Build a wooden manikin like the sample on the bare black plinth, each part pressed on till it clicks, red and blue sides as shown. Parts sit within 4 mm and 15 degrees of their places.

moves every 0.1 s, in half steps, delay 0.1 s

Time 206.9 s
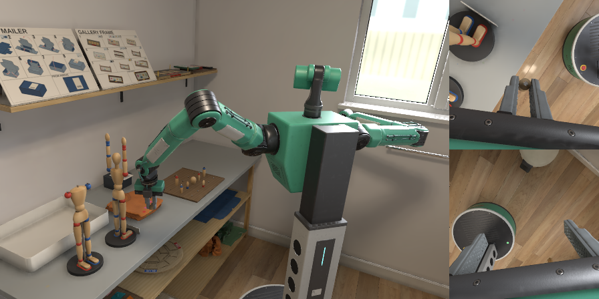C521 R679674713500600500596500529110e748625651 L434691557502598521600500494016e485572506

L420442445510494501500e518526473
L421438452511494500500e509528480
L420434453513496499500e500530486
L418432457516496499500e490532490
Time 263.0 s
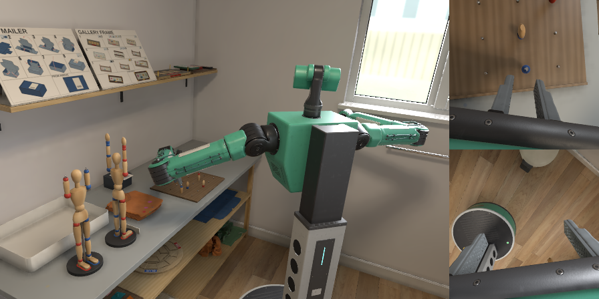C521 R679674713500600500596500529110e748624651 L447721682527591531576500435029e443657573

L520550514
L523556517
L514544514
L511532509
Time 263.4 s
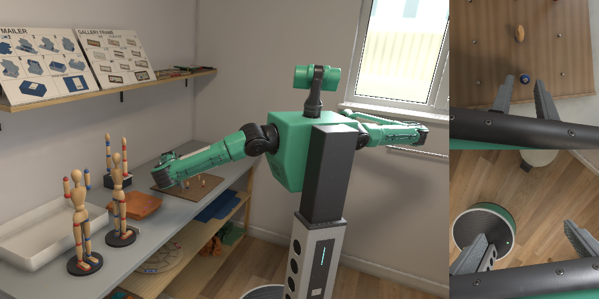C521 R679674713500600500596500529110e748624651 L450729684527591530576500435029e445662576

L508522506
L503510503
hold
hold
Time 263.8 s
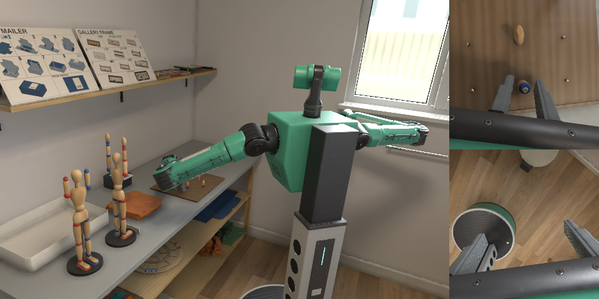C521 R679674713500600500596500529110e748624651 L451734686527591530576500435029e447666579

L501498499500500500471
hold
hold
hold
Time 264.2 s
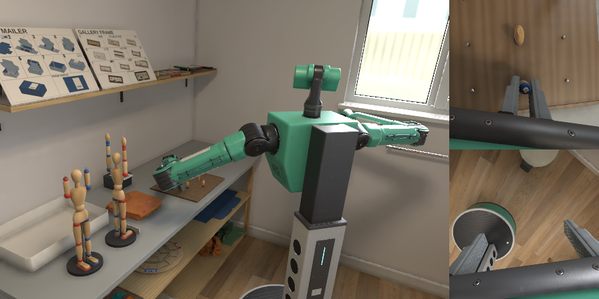C521 R679674713500600500596500529110e748624651 L451734686527591530576500435014e447666579

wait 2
L500484497
L500466497
L500448494500496500500
L501436487501490499500
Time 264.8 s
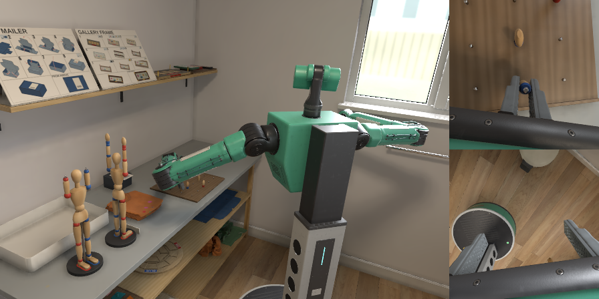C521 R679674713500600500596500529110e748624651 L451731686526591531576500435014e446664578

L499420476501482499500
L497406466501476499500
L496396459501470499500
L496396453501468499500
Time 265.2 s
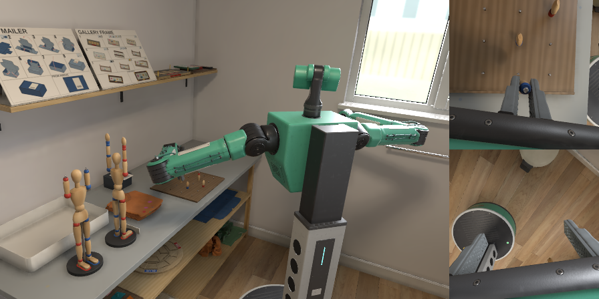C521 R679674713500600500596500529110e748624651 L451712681522591535585500447014e442654571

L495398449501468499500
L493400448501468499500
L492400443503468497500
L489400441503470497500e511320455
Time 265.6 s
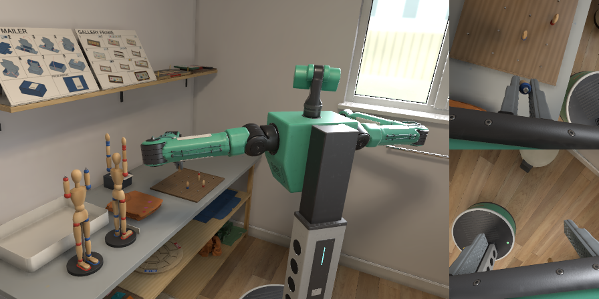C521 R679674713500600500596500529110e748624651 L450691671513591540595501469014e438630558

L487402439501474499500e530326459
L485402439501476499500e544350453
L485406436501478499500
L479404436501480499500
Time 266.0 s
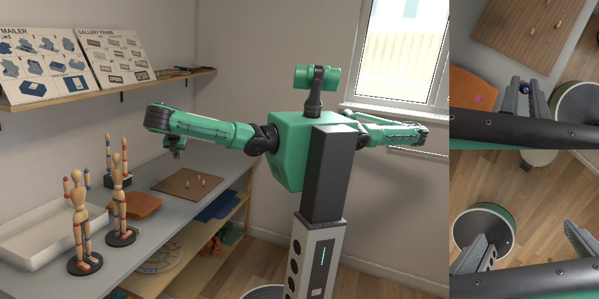C521 R679674713500600500596500529110e748625651 L447671658505590544599500488014e443593549

L478410435500484500500
L476410433500488500500
L472412432500490500500
L469414432500494500500
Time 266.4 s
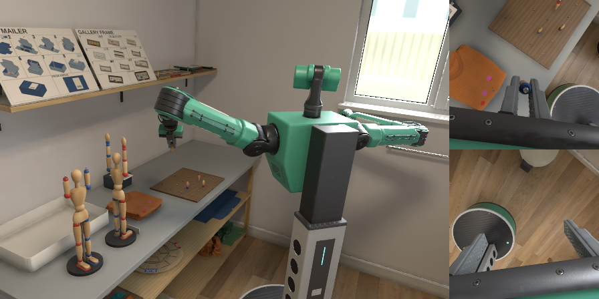C521 R679674713500600500596500529110e748625651 L442652644500589545600500500014e457575535

L466414429
L463416429500502500500
L462420428500504500500
L461422426500508500500e537508455
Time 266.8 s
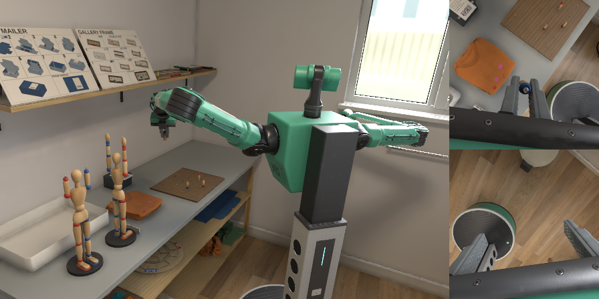C521 R679674713500600500596500529110e748625651 L435634630500589546600500501014e468572521

L458426426500510500500e531508463
L455426423500510500500
L454430422500512500500
L451434419500514500500
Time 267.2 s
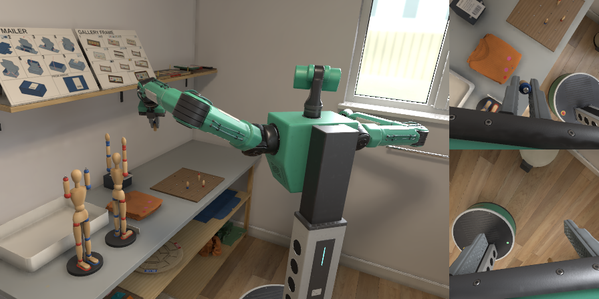C521 R679674713500600500596500529110e748625651 L428620616503589546600500495014e475574512

L449440418499514501500e496528487
L448444416499516501500e487536490
L445450414499516501500e482530499
L444458412497514500500e487514504
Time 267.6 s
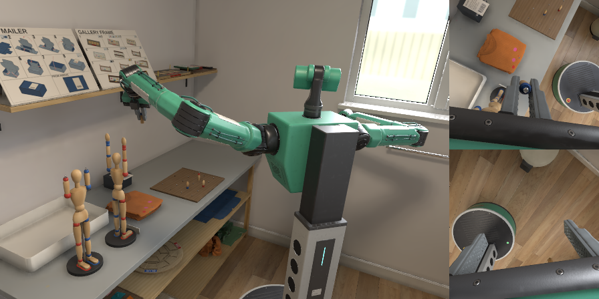C521 R679674713500600500596500529110e748625651 L416606597508588546599500483014e476580508

L441468406497512500500e489504508
L439478405497508500500e490498510
L439490402496504501500e493490510
L439504402e493494510
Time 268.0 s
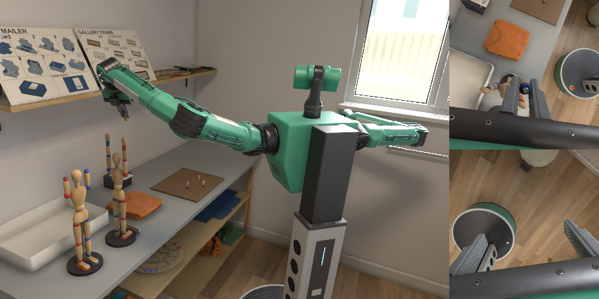C521 R679674713500600500596500529110e748625651 L404600577512588545597500476014e473582509

L441520404496496501500e491504506
L442536408496490501500
L444548409493486501500
L448558414493482501500
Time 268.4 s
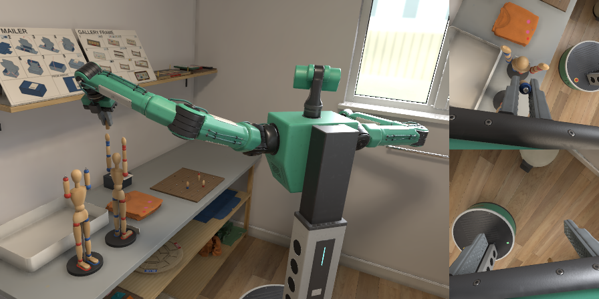C521 R679674713500600500596500529110e748625651 L392605558509589544598500480014e472583510

L452568421493480501500
L458578426494478503500e499524490
L465580439496480501500
L473574453496484501500
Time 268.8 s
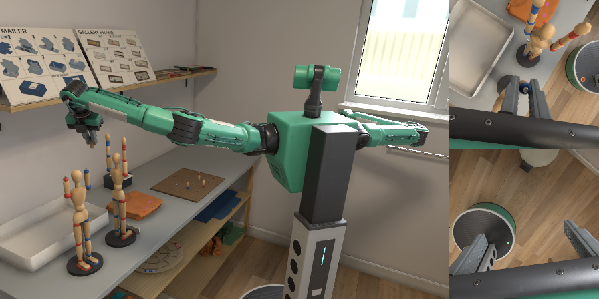C521 R679674713500600500596500529110e748625651 L382620542502591542600500494014e471589509

L483564472496488501500
L492550483
L500526492
L501506496
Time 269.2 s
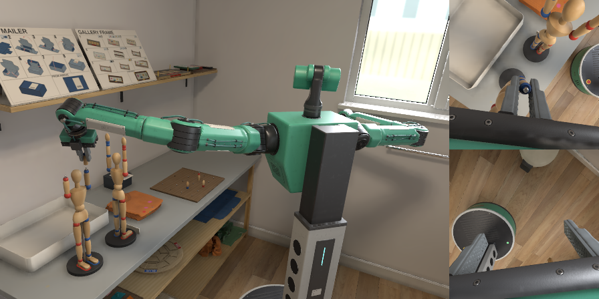C521 R679674713501600500596500529110e748625651 L379632536499591541600500501014e471594507

L503498497500498500500
hold
hold
L501502499
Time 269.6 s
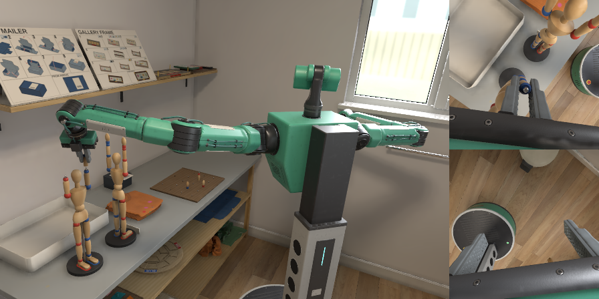C521 R679674713501600500596500529110e748625651 L379633536499591541600500502014e471595506

L501506499
L501508499
L501506499
L503508500
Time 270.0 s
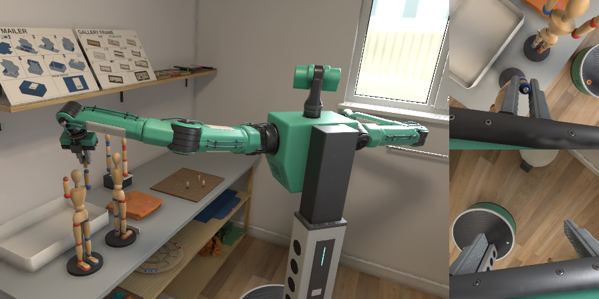C521 R679674713501600500596500529110e748625651 L379634536499591541600500502014e471595506

L503508500
L501510499
L503514500
L503518503
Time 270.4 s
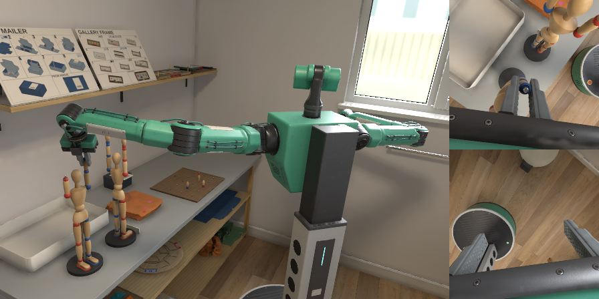C521 R679674713501600500596500529110e748625651 L379637536499591541600500502014e471596506

L501522501
L499522501
L497518500
L497506497
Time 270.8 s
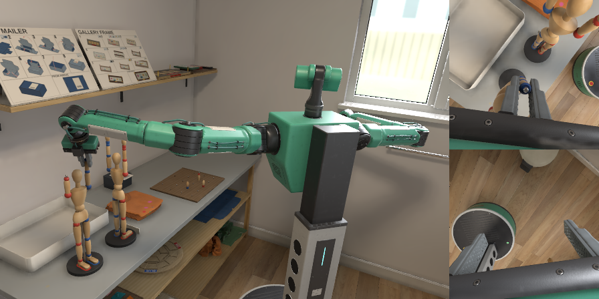C521 R680674713500600500596500529110e748625651 L380637537498591541600501502014e471597505

L497494494e497486506
L499492496e497486506
Le500492503
L504492499
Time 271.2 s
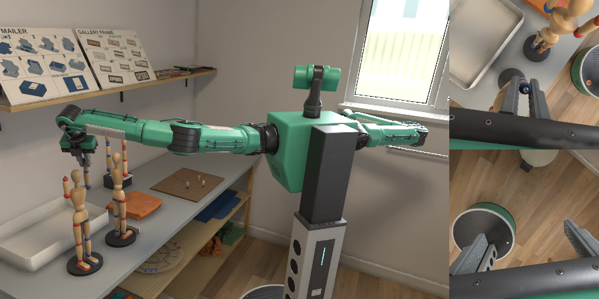C521 R679674713501600500596499529110e748625651 L379637536500591541600499502014e471596506

hold
L503492497
L503494497
L501498499499500501510
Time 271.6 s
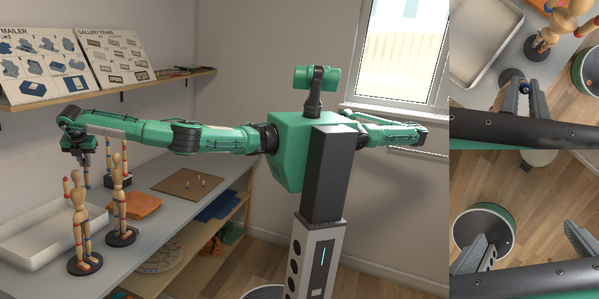C521 R679673713501600500596499529110e748626651 L379637536499591541600500502014e471596506

hold
hold
hold
L503496497
L503474489
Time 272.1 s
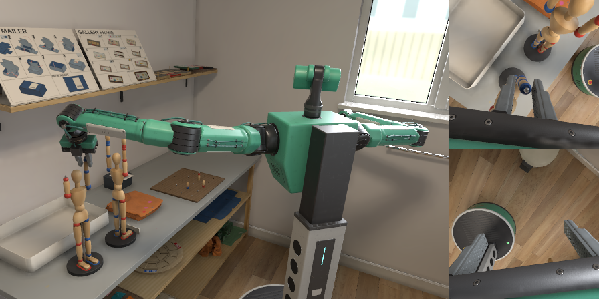C521 R679674713500600500596500529110e748625651 L379637536499591540600500502024e471596506

L503448480
L504422487503500500500
L508406506506498500500
L513404535511494500500e504466510
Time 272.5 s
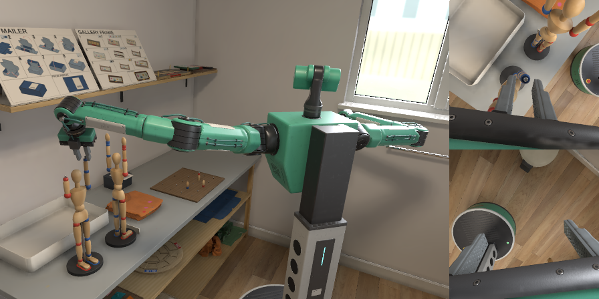C521 R679674713501600500596500529110e748626651 L379630534499591540600500502024e470593507

L520410562514492500500e511468503
L528426585516492501500e516480493
L534442596516492501500e521488487
L538458603517494500500e518494487
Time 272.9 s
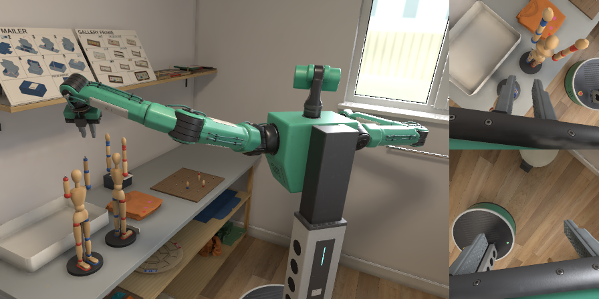C521 R679674713501600500596500529110e748625651 L382609545496588548600500507024e472586508

L542472608516494501500e520496486
L545486608514496503500e518502485
L551494608513496501500e514504486
L552504603511498500500e510504490
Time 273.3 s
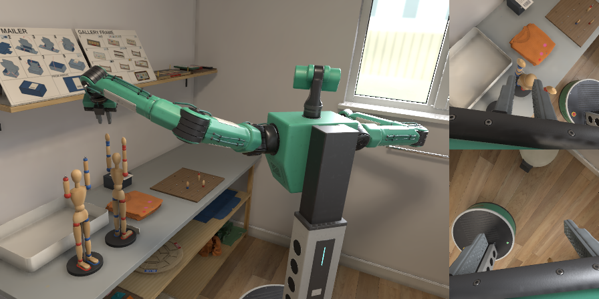C521 R679674713501600500596500529110e748625651 L391603568493582556599501511024e477585505

L552512601511498500500e507504493
L552520601510500501500e503504497
L555526601507500501500
L555534598506502500500
